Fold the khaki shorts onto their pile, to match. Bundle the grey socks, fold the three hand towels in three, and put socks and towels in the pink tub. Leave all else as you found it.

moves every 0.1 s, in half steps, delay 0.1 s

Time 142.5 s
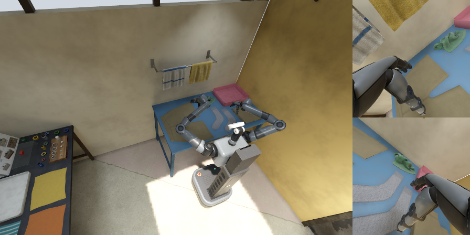C549 R685814562499600499465500594096t517487622i529606624m506607625r482607621e745762464 L570792550500600500535500407096t517513622i529394623m506393625r482393621e526784464

hold
B495500506
B484500520
R499498496 L499498496 B470499539
R499494491 L500494488 B458498555
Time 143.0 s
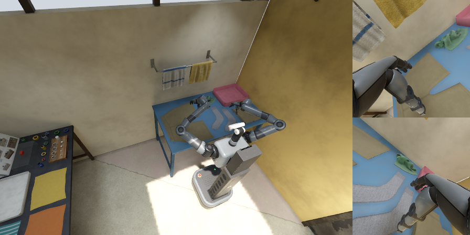C549 R681815560499600499462501593096t517487622i529606624m506607625r482607621e745762464 L567793544500600499539499408096t517513622i529394623m506393625r482393621e526784459

R496494491 L498494487 B451497562
B452497559
B460498549
B472499532
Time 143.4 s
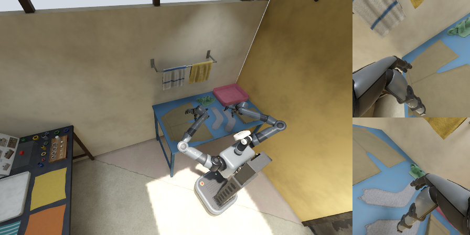C549 R664813544500600500446500584096t517487622i529606624m506607625r482607621e744762464 L554791507500600500555500416096t517513622i529394623m506393625r482393621e529784419

R501504509 B486500514
R502502506 L499504510
hold
hold
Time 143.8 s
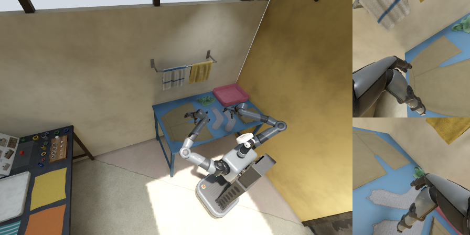C549 R661814541500600499442500582096t517487622i529606624m506607625r482607621e745762463 L553792500500600500558500419096t517513622i529394623m506393625r482393621e532784405

L501498497
R502498496
hold
hold
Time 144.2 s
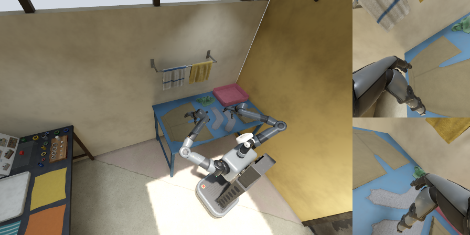C549 R662814541500600499443500582096t517487622i529606624m506607625r482607621e745762462 L553792500500600500558500419096t517513622i529394623m506393625r482393621e532784406

hold
R500492500e500492500 L500492500e500492500
R502478499e500478500 L502478499e500478500
R500462500e500464500 L502462499e500464500
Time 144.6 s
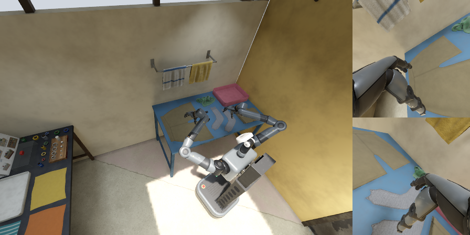C549 R661813541500600499442500582096t517487622i529606624m506607625r482607621e745762462 L553790500500600500558500419096t517513622i529394623m506393625r482393621e532783406

R499452498e500460500 L500452500e501456502
R499450498e501460502 L499448498e502456503
R500454500e500460500 L499454498e500458500
R503460501e499460498 L501462502e500460500
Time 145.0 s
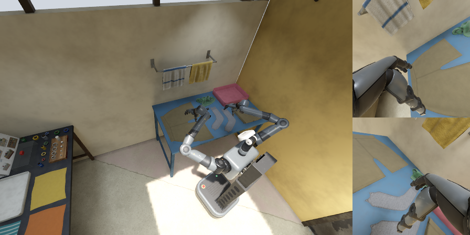C549 R661802541500600499442500582096t517487622i529606623m506607625r482607621e745753463 L553780500500600500558500419096t517513622i529394623m506393625r482393621e533775406

R502462499e501460497 L501462502e500462500
R500466500e500460500 L500466500e499464498
R500476500e500462500 L500478500e498470497
L500492500
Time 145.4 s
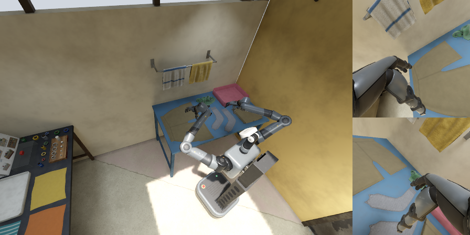C549 R661794541500600499442500582096t517487622i529606623m506607625r482607621e745745462 L553772500500600500558500419096t517513622i529394623m506393625r482393621e533766406

hold
hold
hold
hold
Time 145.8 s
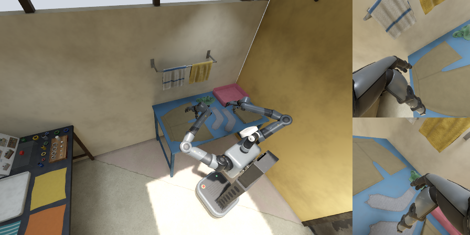C549 R661794541500600499442501582096t517487622i529606623m506607625r482607621e745742462 L553772500500600499558500419096t517513622i529394623m506393625r482393621e532764406

hold
R499504498499500498500
R496516501498498497500
R493528500497498495500e501514523
R490538499495496492500e501522535
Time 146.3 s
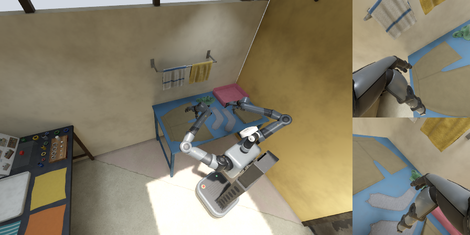C549 R661796541501600498442502581096t517487622i529606623m506607625r482607621e744742463 L553772500500600500558500419096t517513622i529394623m506393625r482393621e533764406

R486548497494494487500e499526546
R482558498494494487500e496534553
R477566494494494487500e495542558
R475572490495494484500
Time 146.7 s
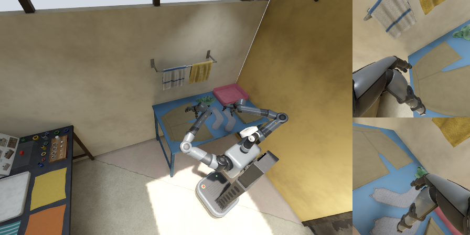C549 R658808540510599494439511579096t517487622i529606623m506607625r482607621e744748473 L553772500500600500558500419096t517513622i529394623m506393625r482393621e533764406

R468574487496492483500
R464578481497492485500
R459576477500494488500
R454576473502494492500
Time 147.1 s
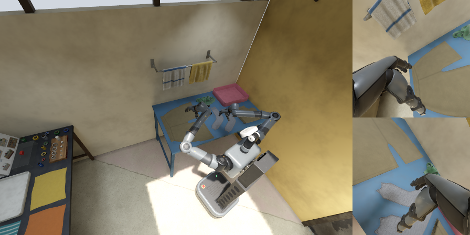C549 R651824537522597492437521575096t517487622i529606623m506607625r482607621e741762488 L553772500500600500558500419096t517513622i529394623m506393625r482393621e533764406

R449570469503494493500e472592552
R444562462505496497500e467602545
R444554458506500501500e462604534
R443546453508502505500e456608524
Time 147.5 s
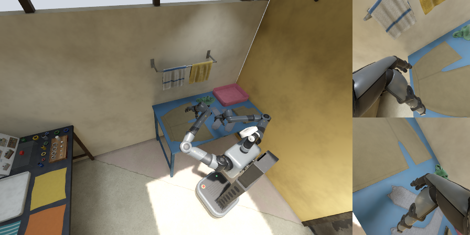C549 R639839529526596495435521573096t517487622i529606623m506607625r482607621e735782499 L553772500500600500558500419096t517513622i529394623m506393625r482393621e533764406

R442538452507504507500e457604514
R444528451507506510500e454602503
R448518450506510513500e453598495
R454510451504512514500e454590487
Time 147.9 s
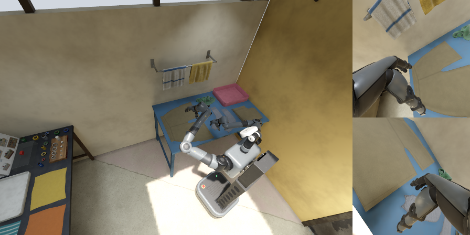C549 R627846518520598499437513577096t517487622i529606623m506607625r482607621e725805503 L553772500500600499558500419096t517513622i529394623m506393625r482393621e533764406

R459504455504512514500e455580482
R466498458504512514500e459570477
R470496462503514515500e463560476
R478494469502512513500e469550477
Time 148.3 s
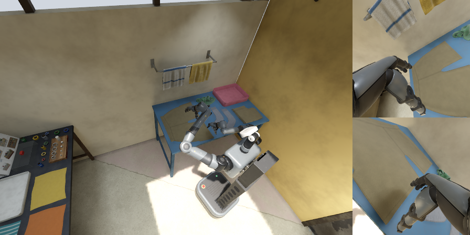C549 R618847509509600500444504583096t517487622i529606623m506607625r482607621e715823499 L553772500500600499558500419096t517513622i529394623m506393625r482393621e533764406

R484492475499510510500e472540480
R487492480500510507500e475530483
R491494487501506504500e484520487
R496498493499504503500e493512493
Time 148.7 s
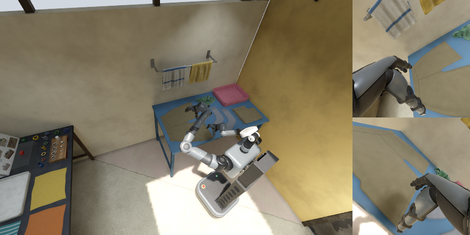C549 R614845503501600500451500587096t517487622i529606623m506607625r482607621e709832494 L553772500500600500558500419096t517513622i529394623m506393625r482393621e533764406

hold
hold
hold
L492514498t500495501i499505501m500506500r501506500
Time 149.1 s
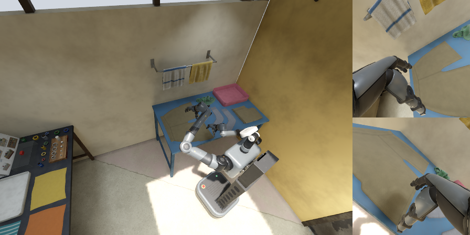C549 R614845503500600500452500588096t517487622i529606623m506607625r482607621e708834493 L553772500500600499558500419096t517513622i529394623m506393625r482393621e533764406

L481532496500502500500t500489502i499511501m500511500r501511500
L468550495500504500500i499512501m500512500r501512500
L458564494t500488500i499512500m500512500r501512500
L457572492500502500500t500489500i499511500m500512500r501512500
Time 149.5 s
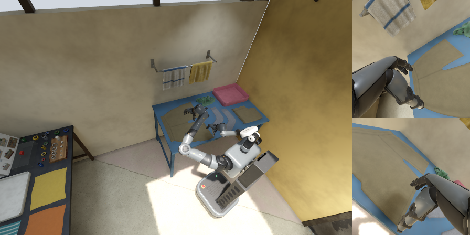C549 R614845503500600500452500588096t517487622i529606623m506607625r482607621e708834493 L548780500500600499557500418080t517502624i528406625m506404625r483405621e531768403

L457572492500504500500t500491500i500504500m500505500r500505500
L457570492500504500500i500504500m500505500r500504500
L457570492500504500500t500493500i500504500m500502500r500502500
L458568494t500499500i500502500e493520467
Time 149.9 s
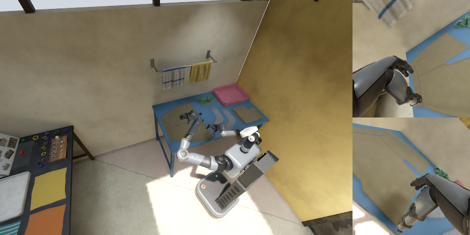C549 R614845503500600500452500588096t517487622i529606623m506607625r482607621e708834493 L539796498500600499555499416062t517492624i527414625m506413625r484413621e527775395

L458570494502504499500t500494500i500503500m500502500
L458570494t500502500i500499500m500501500
L457570492500504500500
L457570492
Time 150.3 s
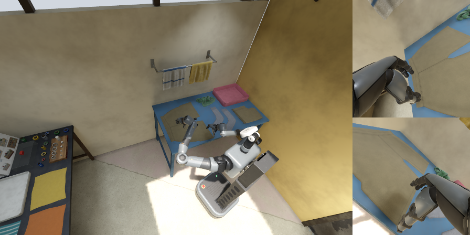C549 R614845503500600500452500588096t517487622i529606623m506607625r482607621e708834493 L529812496500600500552500415056t517489624i527416625m506415625r484415621e526781388

L457570492500502500500
L458570494501504502500
L458570494
L458570494500502500500
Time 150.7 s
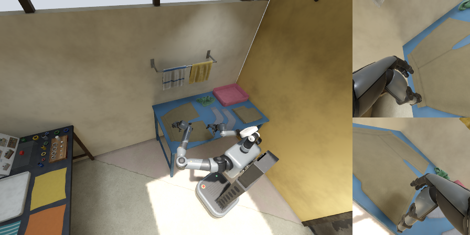C549 R614845503500600500452500588096t517487622i529606623m506607625r482607621e708834493 L520827495500600500550500413059t517491624i527415625m506415625r484415621e526786383

L458568494500504500500
L466554496e501514494
L476538496e501506497
R502500499 L489520498
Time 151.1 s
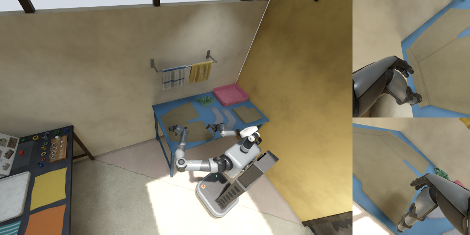C549 R613845503500600500452500588096t517487622i529606623m506607625r482607621e708834493 L511841494500600499548499412059t517491624i527415625m506415625r484415621e526791381

hold
hold
hold
R500504500t500505501i499495501m500494500r500495500 L497504499500502500500
R497510499t500511502i499489501m500489500r501489500 L497512499
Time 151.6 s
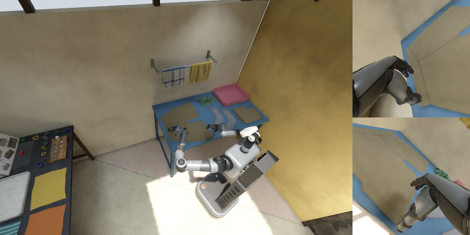C549 R614845503500600500452500588096t517487622i529606623m506607625r482607621e708834493 L511842493500600500548500412059t517491624i527415625m506415625r484415621e526791381

R496518501500502500500i499488501m500488500r501488500 L498522501500502500500
R496524501t500512500i499488500m500488500r501489500 L498526501502502499500
R496526501501502502500t500511500i499489500m500488500r501488500 L498528501502504499500
R497524499501504502500t500509500i500496500m500495500r500495500 L497530499
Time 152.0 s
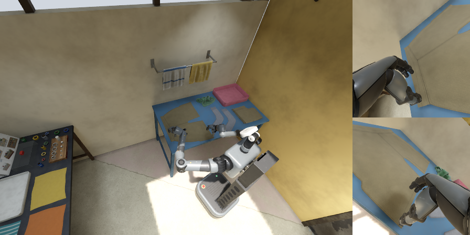C549 R613849503500600500453500588078t517499624i528592625m506594625r483594621e708834492 L510846493500600500547500412059t517491624i527415625m506415625r484415621e526793381

R498524501i500496500m500495500r500495500 L497528499500502500500
R496526501500502500500t500507500i500496500m500498500 L497528499500504500500
R496526501500502500500t500501500i500498500 L498530501
R496524501500504500500t500506500i500497500m500498500 L498530501500502500500
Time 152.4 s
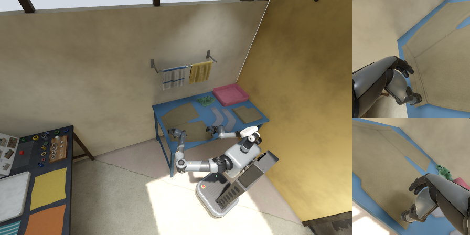C549 R612854503500600500455500589061t517509624i527585625m506586625r484586621e709836491 L509853493500600500544500410059t517491624i527415625m506415625r484415621e527796381

R496524501t500498500i500501500m500499500 L496528501500502500500
R497522499500502500500 L496526501500504500500
R498520501500502500500 L497522499
R498514501 L500516500
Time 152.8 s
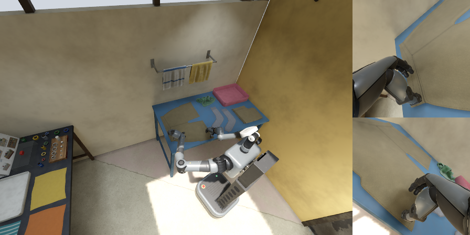C549 R611859503500600500457500590058t517510624i527584625m506585625r484586621e709837489 L509859494500600500542500409059t517491624i527415625m506415625r484415621e527799382

R500508500 L500508500
R500502500
R500500500
hold
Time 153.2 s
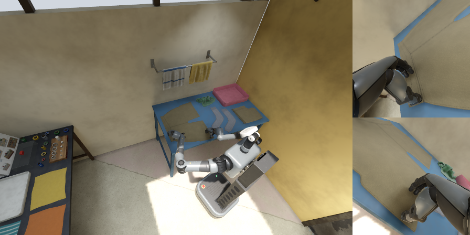C549 R611861503500600500457500590060t517509624i527585625m506585625r484586621e709837489 L508861494500600500542500409059t517491624i527415625m506415625r484415621e528800382

hold
R500504500 L500504500
R500506500 L500506500
hold
L500502500
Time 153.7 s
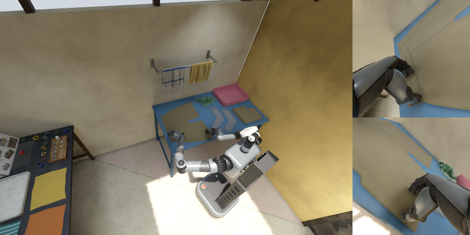C549 R611862503500600500457500590060t517509624i527585625m506585625r484586621e709838489 L508862494500600500542500409059t517491624i527415625m506415625r484415621e528800382

hold
hold
R500504500 L500502500
R500506500 L500504500
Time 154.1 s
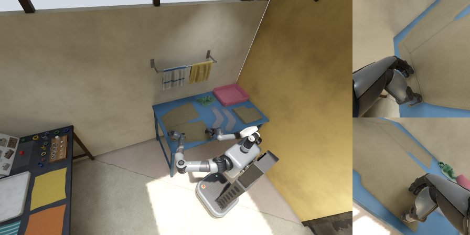C549 R611862503500600500457500590060t517509624i527585625m506585625r484586621e709838488 L508863494500600500542500409059t517491624i527415625m506415625r484415621e528800382

hold
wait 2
R500502500 L500502500
R500506500 L500506500
hold
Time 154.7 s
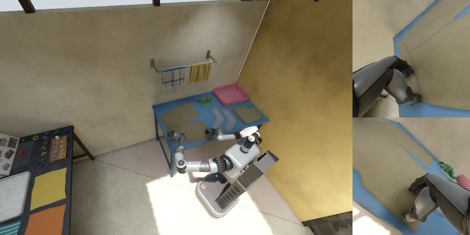C549 R611863503500600500457500590060t517509624i527585625m506585625r484586621e710838488 L508863494500600500542500409059t517491624i527415625m506415625r484415621e528801382

hold
hold
R500504500 L500502500
R502506499 L500506500
R502506499m500501500
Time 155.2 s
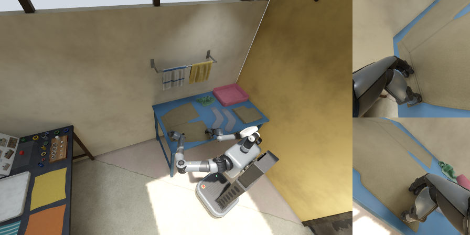C549 R611864503500600500457500590060t517509624i527585625m506585624r484586621e710838488 L508864494500600500542500409059t517491624i527415625m506415625r484415621e528801382

hold
hold
Rt500504500i500495500m500495500r500495500 Lt500496500i500505500m500505500r500505500
hold
Rr500495500 Lm500505500r500505500
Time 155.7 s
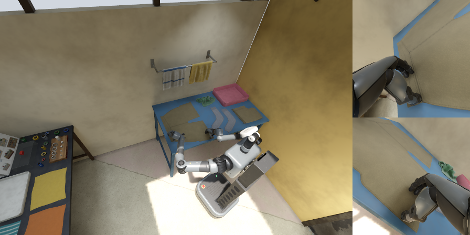C549 R611864503500600501457499590058t517510624i527584625m506584624r484583621e710838488 L508864494500600500542500409056t517490624i527417625m506417625r484417621e528801383

Rt500504500i500495500m500495500r500495500 Lt500496500i500505500m500505500r500505500
Rt500504500m500495500r500495500 Lt500496500i500505500m500505500r500505500
Rt500504500i500495500m500495500r500495500 Lt500496500i500505500m500505500r500505500
Rt500504500i500495500m500495500r500495500 Lt500496500i500505500m500505500r500505500
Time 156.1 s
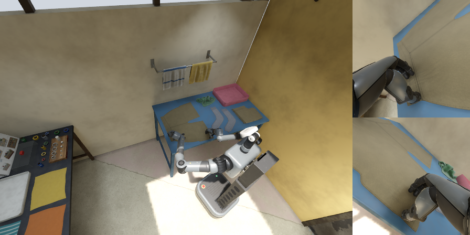C549 R611864503500600501457499590051t517513624i527580625m506579624r485577621e710838488 L509864494500600500542500409048t517487624i526422625m506422625r485423621e528801383

Rt500504500i500495500m500495500r500495500 Lt500496500i499506500m500505500r500505500
Rt500505500i500495500m500495500r500495500 Lt500495500i499506500m500505500r500505500
Ri499495500m500495500r500495500 Lt500495500i499506500m500505500r500505500
Rt500505500i499494500m500495500r500495500 Lt499495500i499506500m500505500r500505500
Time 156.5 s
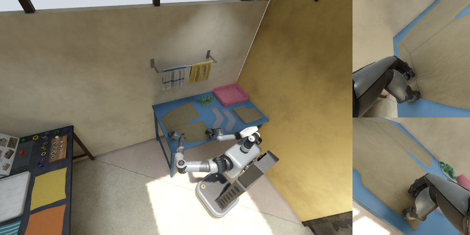C549 R611864503499600501457499590044t517516624i526577625m506575625r485571621e710838488 L509864494500600500542500409039t517483624i526428625m506426625r485429621e528801383

Rt500505500m500495500r500495500 Lt499495500i499506500m500506500r500505500
Rt500505500i499494500m500495500r500495500 Lt500494500i499507500m500506500r500505500
R500506500499502498500t500506500i499493500m500495500r500494500 Lt500493500i499507500m500506500r500505500
Rt500506500m500495500r500494500 Lt500493499i499507499m500506499r500505500
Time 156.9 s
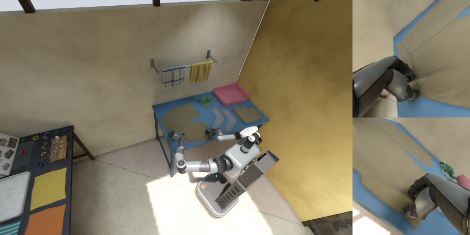C549 R611864503499600501457499590035t517520624i526573625m506570625r486565621e710838488 L509864494500600500542500409028t517479624i525435625m506432625r486435621e528801383

Rt500506500i499492499m500495500r501494500 Lt500493499i499508499m500506499r500505500
R503508501t500506500i499491499m500495500r501494500 L499504498t500494499i499507499m500506499r500505500
Rt500506499m500495499r501494500 Lt500495500i499506500m500505500r500505500
Rt500507500i499493500m500495500r501494500 Lt499495500i499506500m500504500r500505500
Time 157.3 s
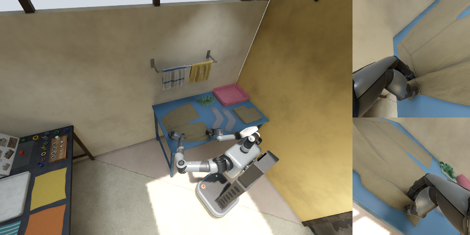C549 R611864503499600501458499591023t516526624i525566625m506564625r487557621e710838488 L509864494500600500542500409015t518472624i524443625m506439624r486441621e528801383

Rt500507500i499493500m500495500r501494500 Lt499495500i499506500m500505500r500506500
Ri500498499m500495500r501494499 Lt499494500i499507499m500505500r501506500
Rt500508499m500495500r500495499 Lt500494500i499507499m500505500r501506500
Rt500508499m500495500 Lt500492499m500506499r500505500
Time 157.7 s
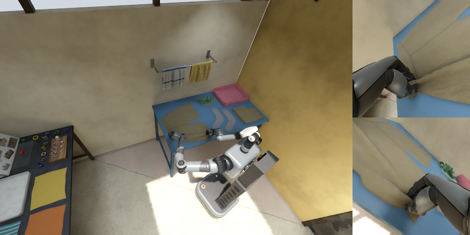C549 R611864503499600501458499591013t516531624i525564625m506558625r487550621e710838488 L509864494500600500542500409007t517469624i524448626m506443625r487448621e528801383

Rt500508499m500495500 Lt500497499i500503499m500506499
Rt501507500m500494500 Lm500506500
Rt501507499m500499499 Lm500506500
Rt501503499m500498499r500504500 Lt500493499i500503499m500502499
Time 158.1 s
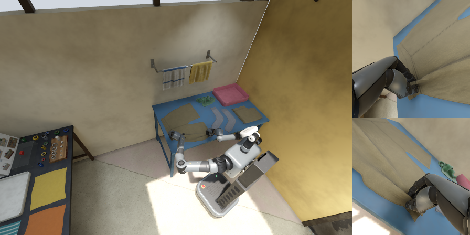C549 R611864503500600501458499591006t516536625i525564625m506554626r487548621e710838488 L509864494500600500542500409005t517471625i524450625m506447626r487452622e528801383

R502508499t502518494i499491498m500493497 Lt501478494i499511496m500505497
Rt504531485i499483494m500488495 Lt504464485i498519491m500509494
Rt506540477i498478491m500485493 Lt506454477i498525487m500513493
hold
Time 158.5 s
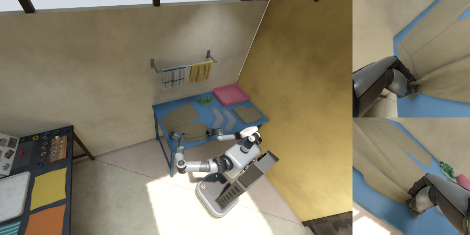C549 R611864503500600501458499591000t517541623i525558623m506556625r487552621e710838488 L509864494500600500542500409002t517468624i524451625m506448625r487452621e528801383

Rt506537478
Lm500514492
Lt506456477
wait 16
R499494503 L497498502
R498478508 L496488505
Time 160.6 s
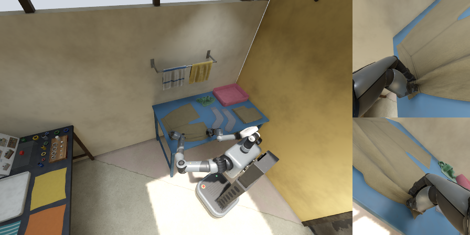C549 R611864503500600501458499591000t517542623i525558623m506556626r487552621e710838488 L509864494501600500542500409002t517467624i524450625m506448625r487452621e528801383

R494458516e487488520 L495476508
R493442519 L495466510
R491438523 L494464513e496480512
R490442525 L493466514
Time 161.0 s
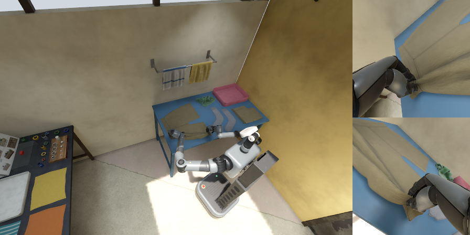C549 R609854507500600500458500591000t516542623i525558623m506556626r487552621e707836492 L508858496501600500542500409001t517467624i524450625m506448625r487452621e528800384

R488444529 L494468516
R487444532 L495470518
R487444535 L491472520
R485446539 L491472520
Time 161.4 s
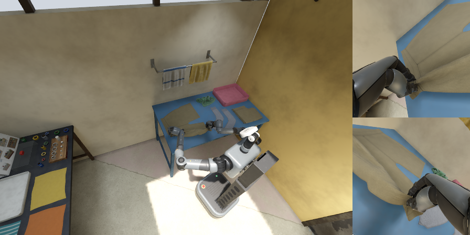C549 R607841514500600500458500591000t516542623i525558623m506556626r487552621e700833496 L506852499500600500542500409001t517467624i524450625m506448625r487452621e527796387

R484448541 L493474522
R482450543e478472524 L491476523
R482454545499500503500 L491478523
R482460545 L491478523
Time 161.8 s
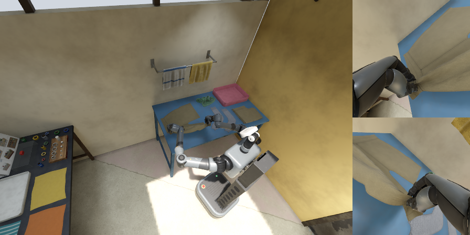C549 R603830523500600500458500591000t516542623i525558623m506556626r487552621e694828501 L504846504501600500542500409001t517467624i524450625m506448625r487452621e528795392

R482464545 L489480524
R481466548 L490480525
R481468551 L489482527
R481470551 L490482528
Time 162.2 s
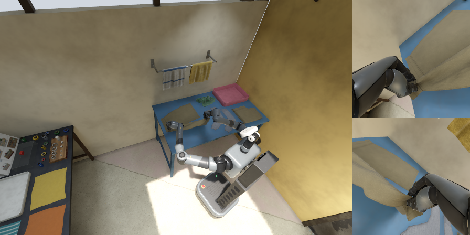C549 R598823533500600500458500591000t516542623i525558623m506556626r487552621e688822505 L502842510501600500542500409001t517467624i524450625m506448625r487452621e529794398

R480470554 L488484529
R479472556 L488484529
R478476557 L487486532
R478480557 L487488532
